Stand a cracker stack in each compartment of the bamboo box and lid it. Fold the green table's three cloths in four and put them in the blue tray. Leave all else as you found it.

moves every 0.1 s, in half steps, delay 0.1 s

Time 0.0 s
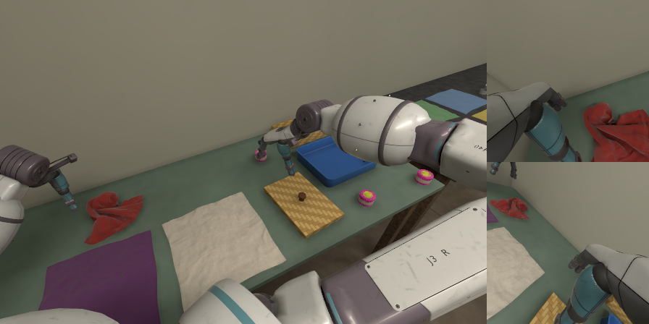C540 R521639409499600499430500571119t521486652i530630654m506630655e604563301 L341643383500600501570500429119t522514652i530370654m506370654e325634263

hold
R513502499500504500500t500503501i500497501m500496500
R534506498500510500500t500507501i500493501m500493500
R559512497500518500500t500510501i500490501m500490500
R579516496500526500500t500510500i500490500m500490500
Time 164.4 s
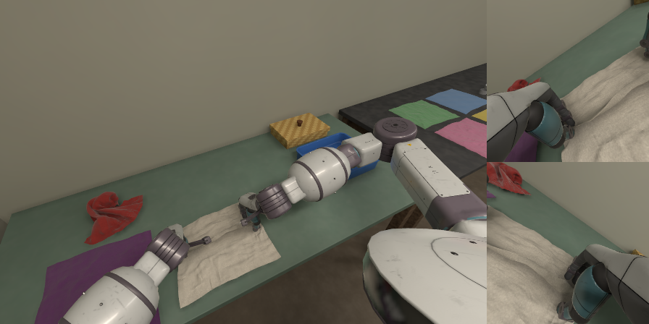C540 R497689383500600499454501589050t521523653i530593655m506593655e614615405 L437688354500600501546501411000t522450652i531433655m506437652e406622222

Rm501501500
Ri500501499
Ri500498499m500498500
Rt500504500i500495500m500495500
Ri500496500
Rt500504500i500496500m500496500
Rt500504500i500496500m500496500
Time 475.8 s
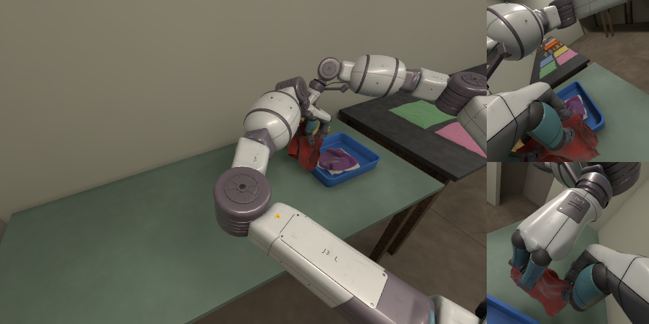C540 R554638461500600500409500457000t523549651i530570654m506570653e679593436 L565636440500600500410500457000t521454652i531434654m506433655e494595329

R551520528499500502500e540514500 L551520528e528504534
R550526525 L550526525501500503500e529504536
R549528524499500502500 L550528525e529506533
R550530522 L550530522501500503500e531502534
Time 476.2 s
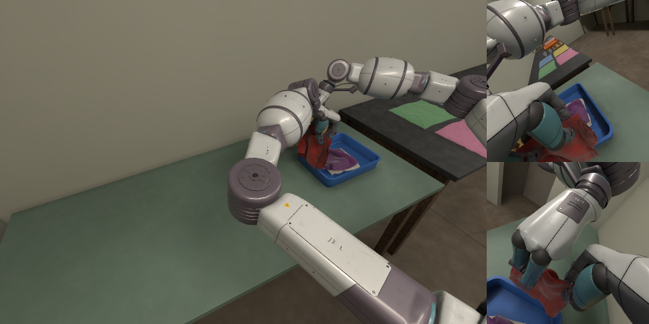C540 R564642466499600500410498457000t523549651i530570654m506570653e688597436 L576641445499600499410498457000t521454652i531434654m506433655e500596337

R549530524498500503500 L549530524498500503500
R550532522498500503500 L550532522497500505500
R549532524496500507500 L549530524497500508500
R549532524495500508500 L547532523496500509500
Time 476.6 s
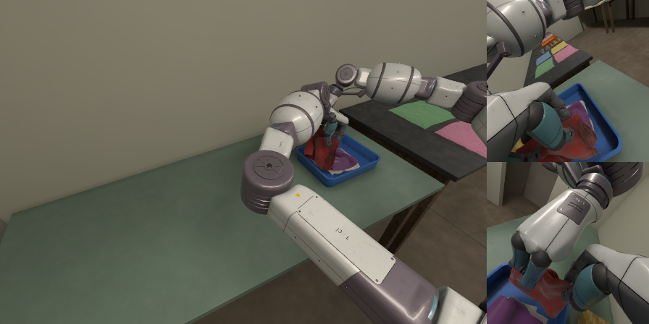C540 R575649471496600498410496457000t523549651i530570654m506570653e697602436 L586648450496600497410495457000t521454652i531434654m506433655e508597345

R544528521495500511500e543526492 L545528519496500509500e546492536
R540526519495500511500e539520492 L540526519495500511500e546488532
R535522515496500509500 L535520515498500511500e543488530
R531518515496500507500 L529518514497500508500
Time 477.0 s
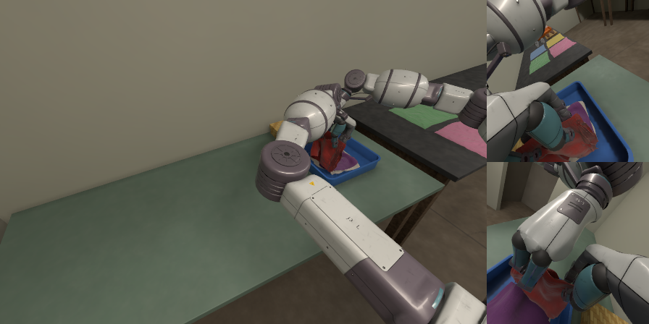C540 R583654475488599494410487458000t523549651i530570654m506570653e705607434 L595654454488599494410487458000t521454652i531434654m506433655e517596352

R526514512496500507500 L524512511498500506500
R518512509497500505500 L520510510498500506500
R513510506498500503500 L515508507
R509506504 L509506504499500502500
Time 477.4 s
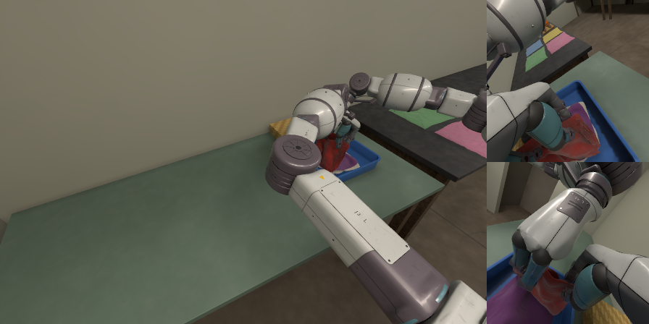C540 R588657478484598492411482458000t523549651i530570654m506570653e710611433 L600656457484598492411482458000t521454652i531434654m506433655e524595357

hold
hold
R500500500 L500500500
hold
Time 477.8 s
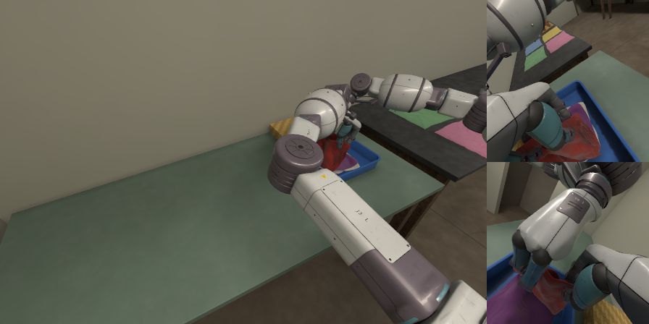C540 R589658478483598492411481458000t523549651i530570654m506570653e711612433 L600657457483598492411481458000t521454652i531434654m506433655e526595358

hold
R507504504501500503500 L508504503499500502500
R515508507500500504500 L515508507498500503500
R524514511497500505500 L524514511498500506500e525512516
R529516514497500505500 L529516514498500506500e529526521
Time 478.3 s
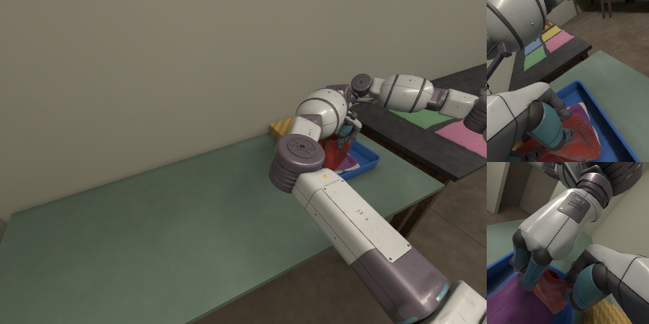C540 R590659479482598492411480458000t523549651i530570654m506570653e712613432 L602658457482598491411480458000t521454652i531434654m506433655e528596359

R531518515498500506500 L531518515497500505500
R531520515497500505500 L531520515497500505500e537528524
R531518515497500505500 L531516515498500506500e537530524
R531520515497500505500 L532520513497500508500e541522521
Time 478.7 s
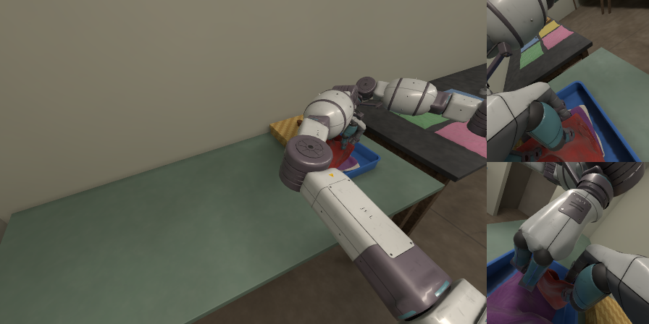C540 R596662481478597490412476459000t523549651i530570654m506570653e716616431 L608661461479597489412476458000t521454652i531434654m506433655e535601364

R529522514497500508500 L531520515497500508500e543508518
R529522514497500508500 L529522514497500508500e543506518
R530524512497500505500 L527524513498502506500e544506521
R527524513497500505500 L527524513498502506500
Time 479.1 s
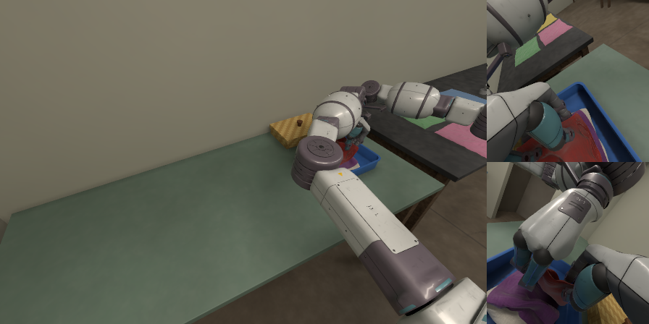C540 R603667484473596488414471459000t523549651i530570654m506570653e719619430 L614665463474596487414471459000t521454652i531434654m506433655e544604368

R524524511497500505500 L525524513498500506500
R522524510498500503500 L522524510e530520512
R516518508 L517518506501500503500e520530510
R508514505501500503500 L509512504e512524508
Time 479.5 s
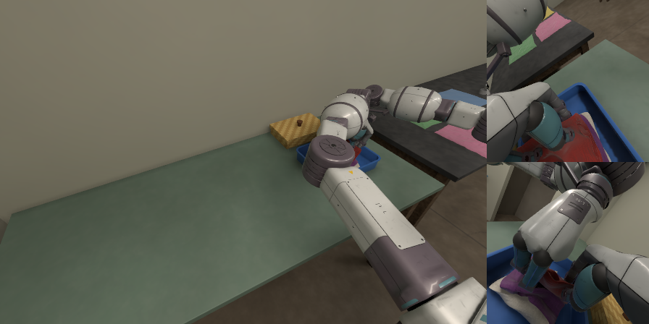C540 R608672487470594485415467460000t523549651i530570654m506570653e721622429 L619671466470594486415467460000t521454652i531434654m506433654e552607372

R503506502 L505508503499500502500
R502502501500500500500 L502502501
L501500498500500500500
hold
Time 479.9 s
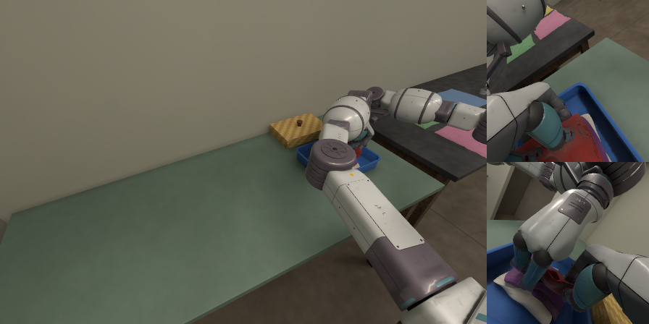C540 R609674487469594486415466460000t523549651i530570654m506570653e722623429 L621672466469594485415466460000t521454652i531434654m506433654e554610372

hold
hold
Rt501517493i499487495m500495498 Lt503479492i498514494m500508496
Rt500504498i500498498m500503500 Lt501492497i499502498m500498499
Rt499488501i500510500m500512501 Lt500508500i500487500m500487500
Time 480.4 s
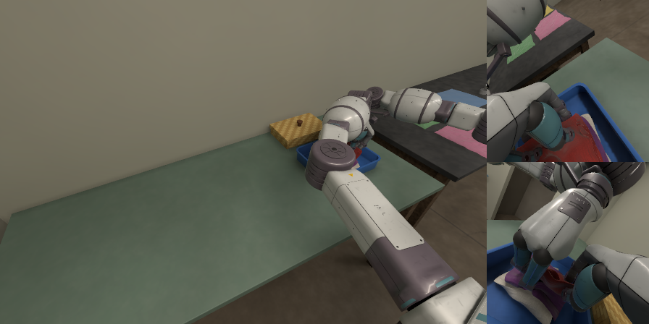C540 R609674487469594486415466460000t522549651i529570654m506570653e722623429 L621672466469594486415466460000t521454652i530434654m506433654e553610372

Rt499481502i501516501m500515501 Lt500516501i500484500m500487499
Rt499480502i500515501m500512501 Lt500518502i500482501m500484500
Rt500490501 Lt500510501i500490500m500491500
Ri500502500m500501500 Lt500503500i500497500
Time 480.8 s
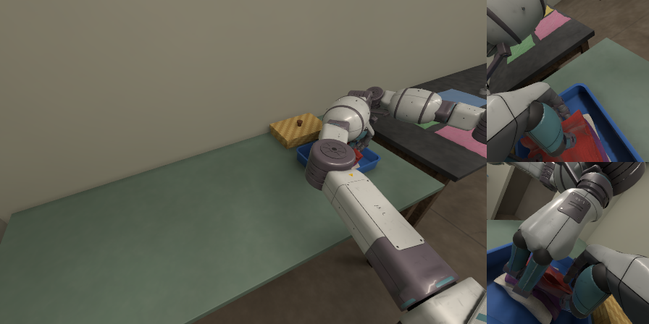C540 R609674487469594486415466460031t521533653i530584654m506584654e722623429 L621672466469594486415466460028t521467653i530418654m506419654e553610372

hold
hold
hold
R509498504 L509498504
R518494509501500498500 L518494509501500498500
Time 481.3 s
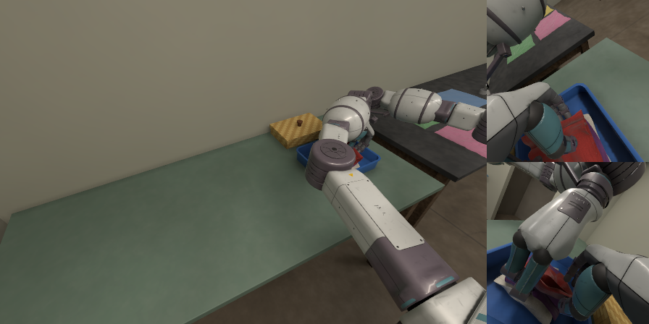C540 R609674487469594485415466460036t521530653i530586654m506586654e722623429 L621672466469594486415466460035t521470653i530415654m506414654e554610372

R526486512502500497500e506484499 L527486513502500497500
R527476513502500494500 L527478513502500494500
R522464510503500492500 L522466510504500491500
R514460504504500491500 L510460506506500490500
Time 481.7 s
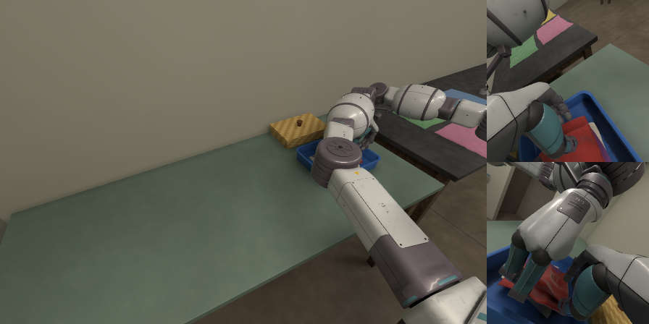C540 R615670490472595487414469460036t521530653i530586654m506586654e723620428 L626669469472595486414469460035t521470653i530415654m506414654e558610373

R502456501505500489500 L499456502506500490500
R494456498506500487500 L495454497505500489500
R489454495506500487500 L491456496505500489500
R488456492505500489500e491470503 L486456496505500489500e462486485
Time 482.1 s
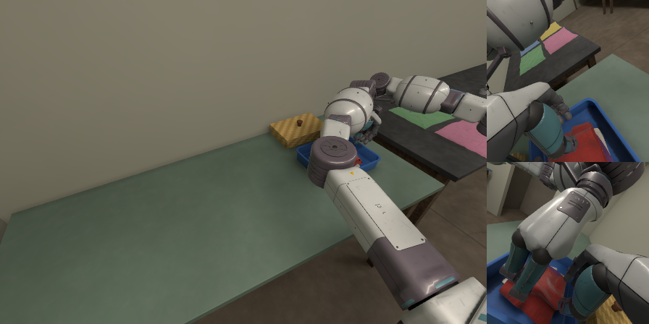C540 R615661490480597490412478458036t521530653i530586654m506586654e722616428 L627659469480597491412478459035t521470653i530415654m506414654e554608372

R485458493505500489500e491470503 L487460494505500489500e465486487
R487460494506500490500e487472506 L487462494505500489500
R489470495504500493500 L492470495504500491500
R494480498503500495500 L491480496
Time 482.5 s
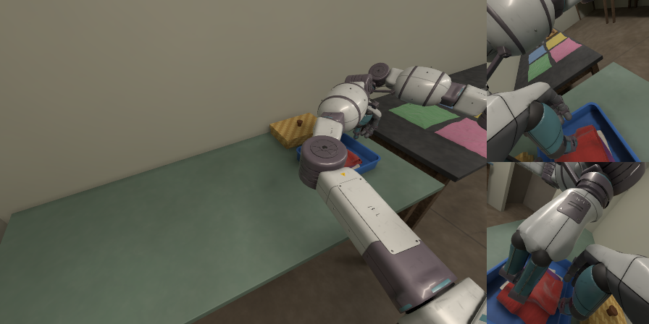C540 R613652489487599494410486458036t521530653i530586654m506586654e720610429 L624651468487599495410486458035t521470653i530415654m506414654e547605370

R498490499 L497492498499500497500
R500496500 L500496500
hold
hold
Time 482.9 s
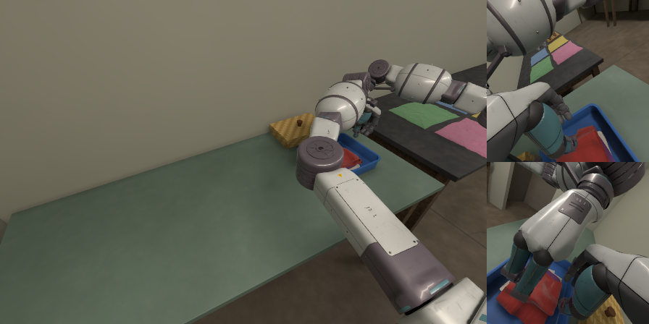C540 R612650489489599495410488458036t521530653i530586654m506586654e720609429 L624649468489599495410488458035t521470653i530415654m506414654e545605369

R503486499t500498500i500502500m500502500 L486492484501500498500t500502500i500497500m500498500e473482487
R508472498t500495500i500505500m500506500 L471484467503498495500t500506500i500494500m500494500e440470471
R512454493501500498500t500491500i500508500m500509500 L451472450504496493500t500509500i500491500m500491500e414476457
R513446487499502497500t500490500i500510500m500510500 L443466437504498491500t500511500i500490500m500490500e404502450
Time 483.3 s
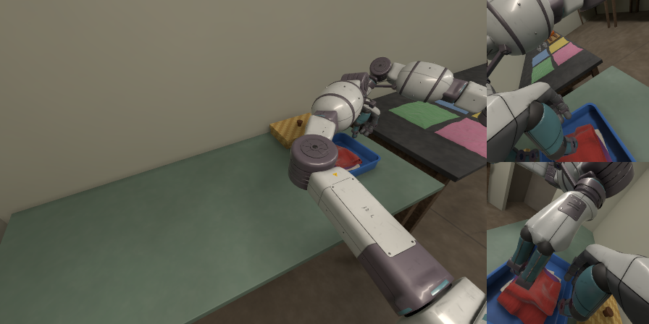C540 R614647489489599495410488458042t521527653i530590654m506590654e720608429 L620647464491600496410490457043t521473653i530410654m506410654e539602366

R515450474499504497500t500489500i500511500m500510500 L439464432504498491500t500511500i500490500m500490500e399508440
R514462459500506500500t500489500i500511500m500511500 L437468431504496491500t500511500i500489500m500490500e404504438
R513472447499506502500t500489500i500511500m500511500 L437470431504494491500t500511500i500489500m500489500e405500430
R513480439499508502500t500489500i500511500m500511500 L434476429503492492500t500511500i500489500m500489500e411506428
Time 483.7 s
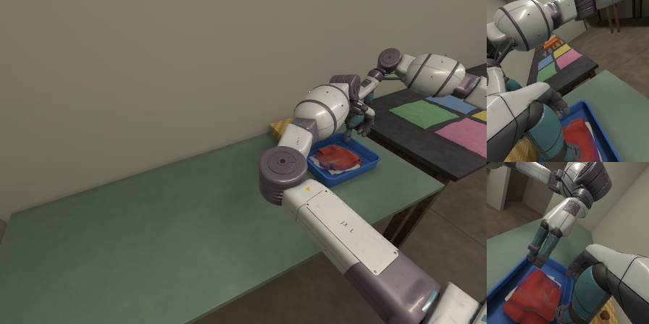C540 R616637482490599496409489461070t521513653i530603655m506603654e725605427 L608640450498600500411498454070t521487653i530396654m506397654e518601354

R508484439499510502500t500489500i500511500m500511500 L430482431503490492500t501511500i500489500m500489500e415502424
R508488439498510503500t500489500i500510500m500511500 L427490432503488492500t501511500i500490500m500489500
R507490438498508503500t500488500i500510500m500511500 L427492432502486494500t500511500i500490500m500489500
R508492436498508503500t500490500i500508500m500510500 L430494431502484494500t500509500i500491500m500489500e427504410
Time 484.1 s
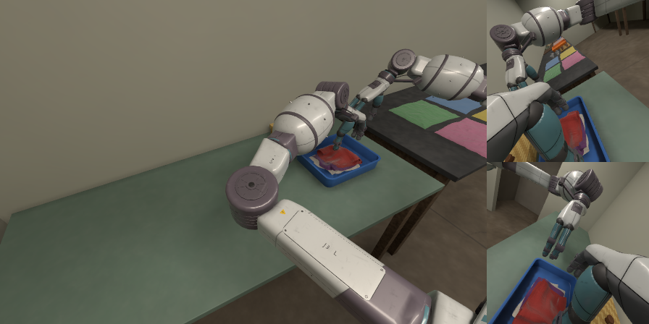C540 R618634469488599496406487467098t521499653i530618655m505618655e736605421 L593636435503600504415504447099t522501653i530382655m506382654e500602338

R507494438498508503500t501490499i500509500m500510500 L429494433503484495500t500510499i500491499m500490500e436498411
R507494438498508503500t501493499i500507499m500507500 L429494433503486495500t500507499i500493499m500493500e437506405
R505496437498510503500 L429496433503486495500e443510404
R505498437498510503500 L429498433502484497500i500499500e448508403
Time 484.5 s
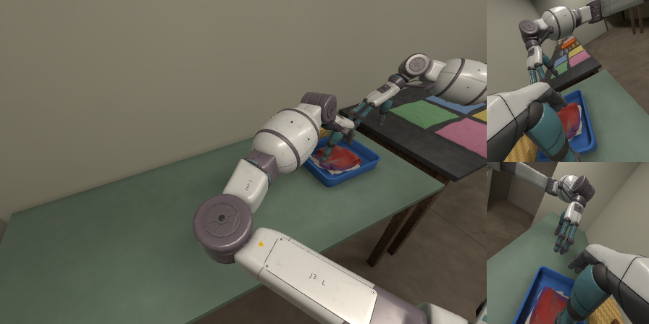C540 R620633456486599497405486473119t522487652i530629654m505629655e745607415 L578635421506600507422509438119t521513652i530370653m506370654e485603318

R505498437498508503500 L429496433502484497500e453504399
R505500437498508503500 L429494433502486494500e459508398
R505500437498510503500 L429494433502486494500e463514395
R505500437498510503500 L429496433503486495500e468514391
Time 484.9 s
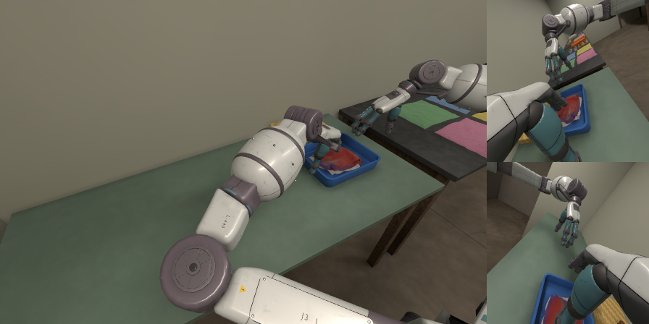C540 R620632442484599497403483480119t522486652i530630654m505630655e753609409 L563634407509599511430514430119t521513652i530370654m506370654e475605297

R505500437500508504500 L429496433503486495500e475512394
R504500438500508504500 L429494433503486495500e480508390
R506502439498508503500 L432496435502486497500
R502500444498508503500 L440494442502486497500
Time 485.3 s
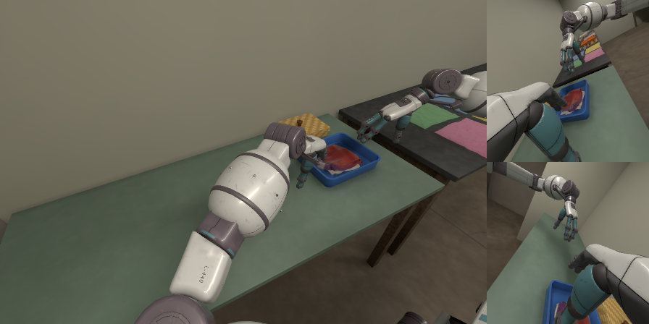C540 R621633429481598498403481487119t522486652i530630654m505630655e760611402 L548633393511598515438519424119t521513652i530370654m506370654e469608273

R504500457499506502500 L453496455502490497500
R502500471499504502500 L467498469501494498500
R501502487 L484502485498496499500
hold
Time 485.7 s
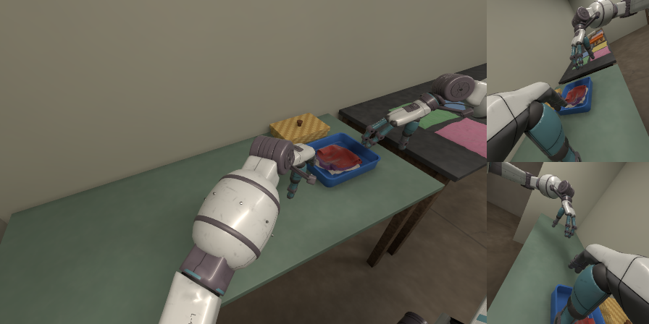C540 R622632421479598499403479491119t522486652i530630654m505630655e764612398 L539632384512598518444521420119t521513652i530370654m506370654e468610257

hold
hold
hold
hold
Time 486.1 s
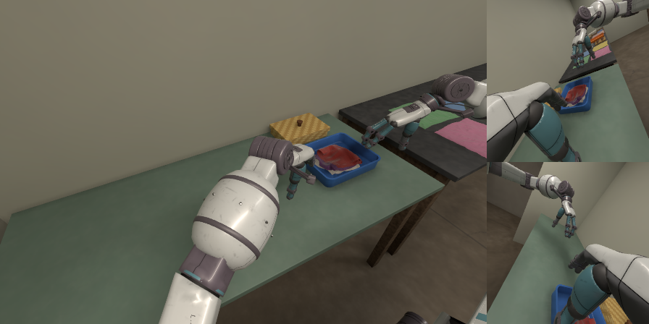C540 R622633421479598498403479491119t522486652i530630654m505630655e764612398 L539633384512598517444521420119t521513652i530370654m506370654e468610256

hold
hold
hold
hold
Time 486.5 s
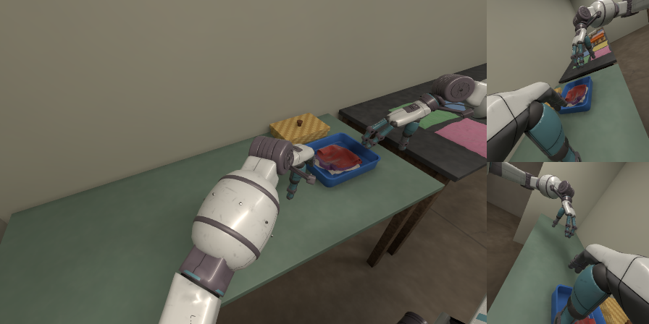C540 R622633421479598498403479491119t522486652i530630654m505630655e764612398 L539633384512598517444521420119t521513652i530370654m506370654e468610256

hold
hold
hold
hold
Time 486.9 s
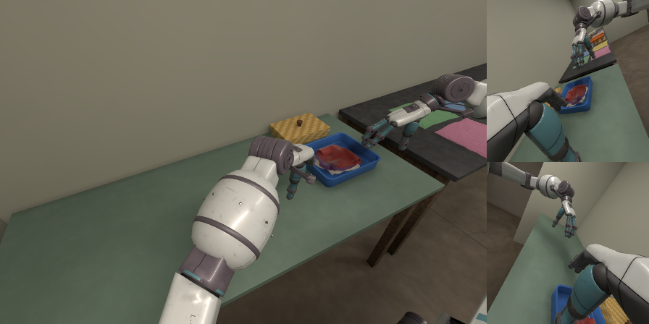C540 R622633421479598498403479491119t522486652i530630654m505630655e764612398 L539633384512598517444521420119t521513652i530370654m506370654e468610256

done
